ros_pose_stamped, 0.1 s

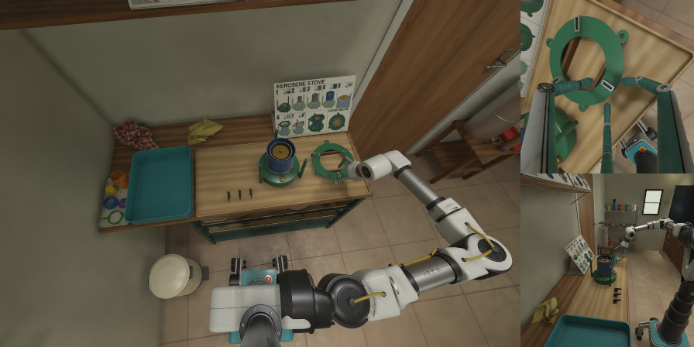R 538 -420 71, 37 5 -93, -92 -10 -37, 62, tips 0 -37 199, 32 19 199, -32 19 200. Base. Camera 76 -13 1044, 44 -1 -90, -3 -100 -1
pose: {position: {x: 0.5380, y: -0.4198, z: 0.0706}, orientation: {x: -0.730, y: 0.657, z: -0.124, w: 0.143}}
gripper: {position: 0.0615}
thumb: {thumb_x: 0.0000, thumb_y: -0.0370, thumb_z: 0.1994}
index: {index_x: 0.0321, index_y: 0.0187, index_z: 0.1993}
middle: {middle_x: -0.0323, middle_y: 0.0187, middle_z: 0.1995}
base: {forward: 0.0000, left: 0.0000, turn_left: 0.000}

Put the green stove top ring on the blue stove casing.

pose: {position: {x: 0.5403, y: -0.4195, z: 0.0540}, orientation: {x: -0.737, y: 0.663, z: -0.089, w: 0.097}}
gripper: {position: 0.0618}
thumb: {thumb_x: 0.0000, thumb_y: -0.0371, thumb_z: 0.1995}
index: {index_x: 0.0323, index_y: 0.0183, index_z: 0.1994}
middle: {middle_x: -0.0325, middle_y: 0.0189, middle_z: 0.1996}
base: {forward: 0.0001, left: -0.0001, turn_left: 0.000}
